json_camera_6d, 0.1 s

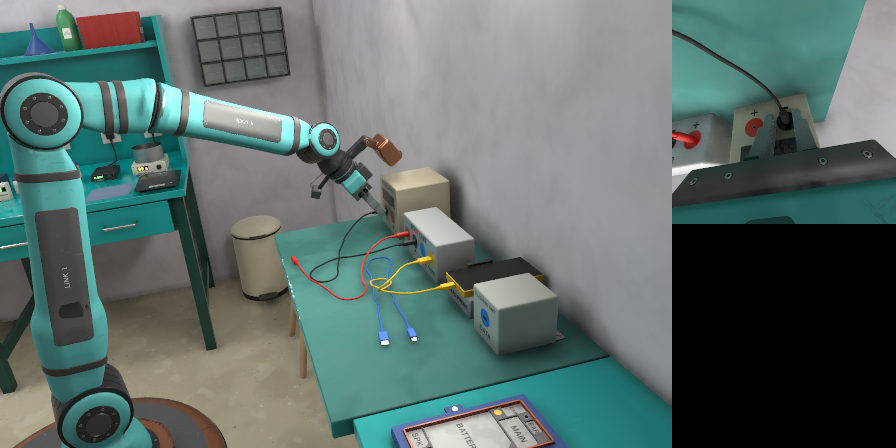R 101 -40 1312, 65 64 40, -22 -35 91, 24. Camera 529, -10 -92 -38
{"arm": {"position": [0.101, -0.040, 1.312], "rotation": [-0.727, 0.681, 0.085, -0.221, -0.349, 0.911], "gripper": 0.024}}

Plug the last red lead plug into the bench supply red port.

{"arm": {"position": [0.097, -0.044, 1.310], "rotation": [-0.725, 0.684, 0.075, -0.233, -0.346, 0.909], "gripper": 0.024}}
